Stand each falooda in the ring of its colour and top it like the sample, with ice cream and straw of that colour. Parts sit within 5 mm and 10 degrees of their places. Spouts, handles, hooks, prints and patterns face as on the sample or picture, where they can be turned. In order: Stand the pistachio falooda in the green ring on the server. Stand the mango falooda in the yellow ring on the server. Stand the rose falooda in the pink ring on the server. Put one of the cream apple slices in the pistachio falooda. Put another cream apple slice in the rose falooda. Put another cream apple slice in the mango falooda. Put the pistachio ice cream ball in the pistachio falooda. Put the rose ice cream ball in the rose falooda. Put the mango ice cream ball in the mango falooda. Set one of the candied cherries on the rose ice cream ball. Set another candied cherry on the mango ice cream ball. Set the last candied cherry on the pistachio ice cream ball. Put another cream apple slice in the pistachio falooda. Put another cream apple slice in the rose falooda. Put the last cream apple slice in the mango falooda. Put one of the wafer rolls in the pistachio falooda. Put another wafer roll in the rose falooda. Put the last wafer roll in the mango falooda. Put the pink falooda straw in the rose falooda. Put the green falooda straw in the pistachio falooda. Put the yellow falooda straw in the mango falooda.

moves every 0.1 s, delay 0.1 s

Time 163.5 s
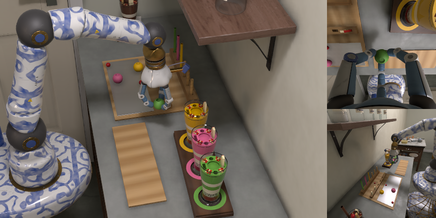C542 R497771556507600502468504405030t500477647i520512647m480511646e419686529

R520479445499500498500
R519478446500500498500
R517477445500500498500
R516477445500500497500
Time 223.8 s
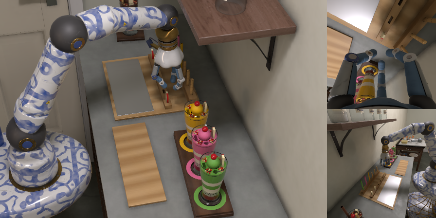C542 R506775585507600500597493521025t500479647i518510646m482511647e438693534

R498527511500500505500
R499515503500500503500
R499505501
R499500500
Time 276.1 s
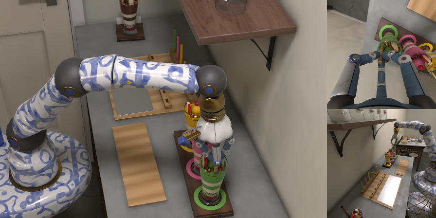C542 R533753481512599497498504600006t500488645i508505645m490506645e446700498

hold
R500500500t500502499i497499498m502498498
R500501500t500499500i499500500m501500500
Ri501500500m499501500
Rt500498500i502501500m499501500
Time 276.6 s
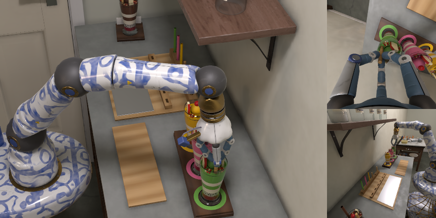C542 R533753481512599497498504600007t500487645i508505645m490506645e446700498

Rt500498500i502501500m498501500
Rt500498500i502502500m498501500
Rt500498500i504502500m497501500
R500492500t500498501i505503501m497502501
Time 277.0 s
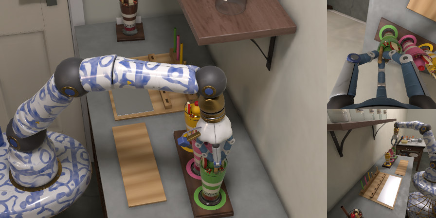C542 R533753481512599497498504600012t500484645i510506645m488507645e446700498

R499482500t500498501m497502501
R499479501500500498500t500498501
R499481502501500495500i502501501m498501501
R493482511502500491500
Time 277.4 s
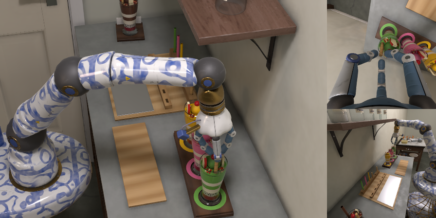C542 R533746482515599497498504600019t500482646i515509646m485509646e445700499

R485484524504500487500
R479488540504499488500
R477494551504499492500
R482502558505498496500
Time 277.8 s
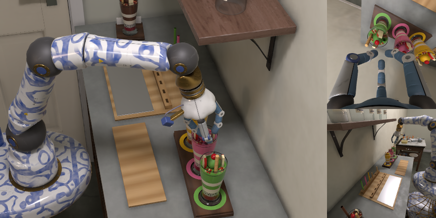C542 R527740495531595502497499600020t500482647i516509646m484509646e430690505

R489508560505497499500
R494512560506497500500
R496512561506497501500
R495509561505497502500
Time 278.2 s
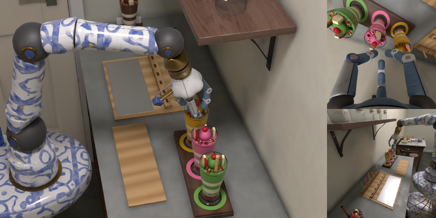C542 R523743518533594509494493600020t500482647i516509646m484509646e420686515

R494508561505497502500
R494509561505497502500
R495510560505498502500
R499513560505498503500
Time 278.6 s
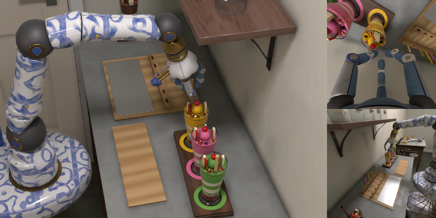C542 R520748549530594518490485598020t500482647i516509646m484509646e421686518

R502516559505497504500e530509501
R504520558504497505500e536513502
R506524556504498506500
R508528553503498506500
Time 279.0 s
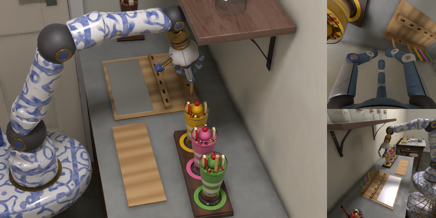C542 R521756575523594524488478597020t500482647i516509646m484509646e433690519

R509531547502499506500
R506529533501500505500
R504526517500500503500
R502517505
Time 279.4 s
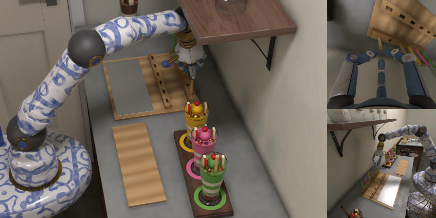C542 R523768592514595526489476596020t500482647i516509646m484509646e450699526

R501507501
R500501499501500500500
hold
R500500500
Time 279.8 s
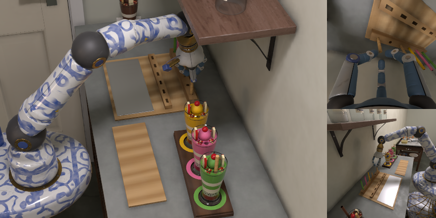C542 R524773594513596526489475596020t500482647i516509646m484509646e452701527

hold
hold
hold
R500506500t500503500i498499500m503499500
R500512500t500503499i496498499m504498499
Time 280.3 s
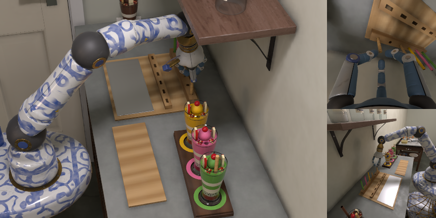C542 R524773594513595527489475596020t500482647i516509646m484509646e452701527

R500515500t500502500i499499500m501499500
R500514500t500502499i498499499m502498499
R499512500t500505498i494497497m505497497
R500509499t500501500i499499500m501499500
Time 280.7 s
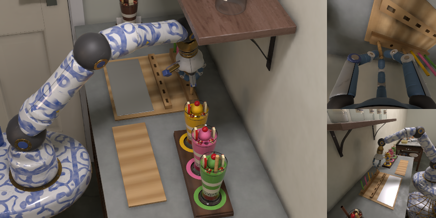C542 R524779594513595527489475596015t500484646i513508646m487508646e453702527

R500506499t500503499i496498498m504498498
Rt500503499i495497498m505497498
hold
Rt500502499i497498499m503498499
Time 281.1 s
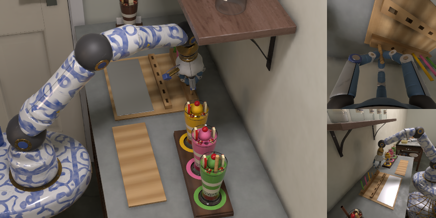C542 R524781594513595527489475596008t500488645i510506644m490506644e454702527

Rt500503499i497498499
Ri496498498m505498498
R500500500t500504498i495497497
Rt500505498i494497497m506497497
hold
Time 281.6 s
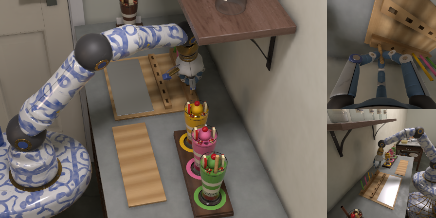C542 R524781594513595527489475596006t500488645i510505645m491505645e454702527

hold
R500492500t500504498
R500483500
R499478500
R499476498502500499500
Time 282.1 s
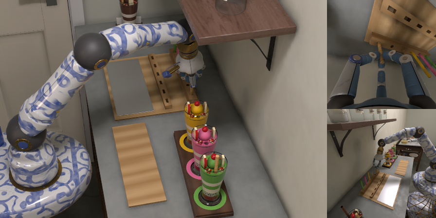C542 R524778594513595527489475596006t500488645i509506645m491505645e453701527

R496473488506500496500
R492469476509500494500
R489465463509500494500
R488464455508500495500
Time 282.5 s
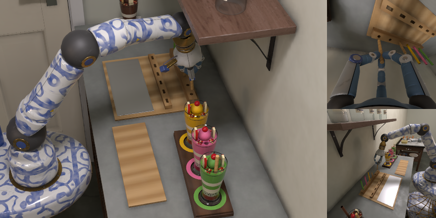C542 R522766589519592534487468594006t500488645i509505645m491505645e444695521

R489465450506500497500
R491466449504499498500
R495467448502499499500
R497468446501500500500
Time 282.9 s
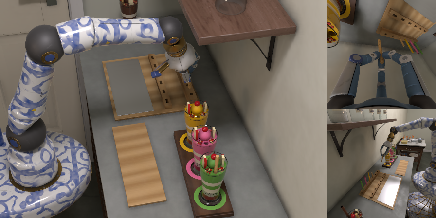C542 R518750568524587542485460591006t500488645i509505645m491505645e426687515

R499470445501500500500
R500471443
R502473442
R505476442500500500500
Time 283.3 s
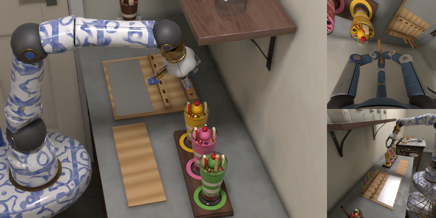C542 R517737544526586543485459590006t500488645i509505645m491505645e419686513

R510482442
R515489443498500501500
R521501448495500503500
R523513457492500505500
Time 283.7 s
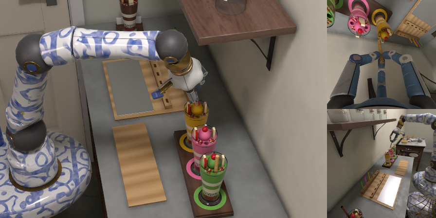C542 R519729522526586543485460590006t500488645i509505645m491505645e425689504

R518523472489500507500
R510528486488500507500
R504526496492500504500
R501521500e499501497
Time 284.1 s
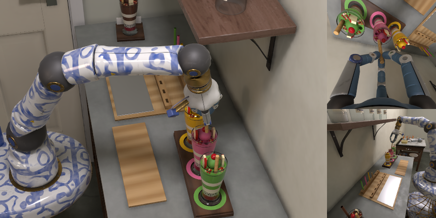C542 R527736505518593532487470595006t500488645i509505645m491505645e438695498

R500513500e497500497
R500507500
hold
hold
